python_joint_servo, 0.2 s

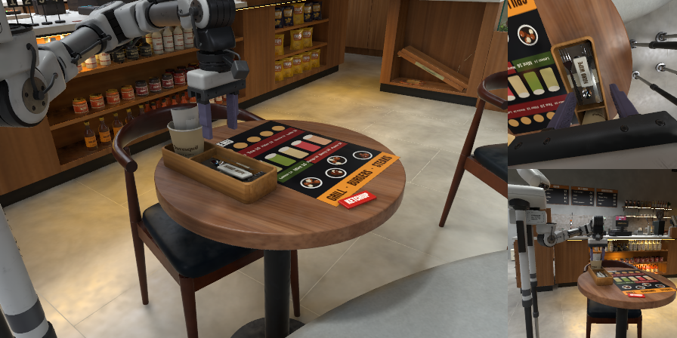R joints -30 99 75 128 -107 -97 -7, 536 -206 447, 0 1 -100, -100 5 0, 59. Torso joints 518. Camera 0 -740 737, 68 57 -46, 63 -78 -2
arm.servo_j([-0.531, 1.732, 1.300, 2.231, -1.865, -1.686, -0.116])
arm.gripper.move(0.059)
torso.move(0.518)

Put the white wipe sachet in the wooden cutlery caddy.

arm.servo_j([-0.537, 1.741, 1.271, 2.237, -1.895, -1.702, -0.124])
arm.gripper.move(0.064)
